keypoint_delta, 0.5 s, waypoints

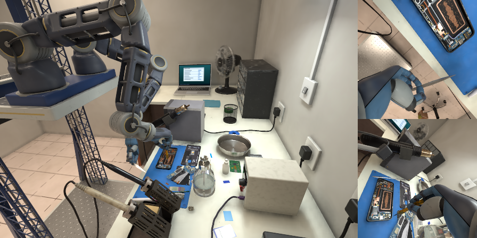R -77 398 551, 13 98 12, 76 -18 63, 0, tips 20 36 102, 20 49 106, 4 39 102, -9 32 50. L -234 492 571, -4 31 -95, 4 -95 -32, 0, tips 15 -32 90, 16 -43 92, 5 -37 55, -8 -35 49. Camera 516, -3 45 89, 100 6 0

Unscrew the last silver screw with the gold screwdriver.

R502506498498501502494501507t496505498i498493497m500501501r500500500 L500500500t501496498i500504497m500500500r500500500
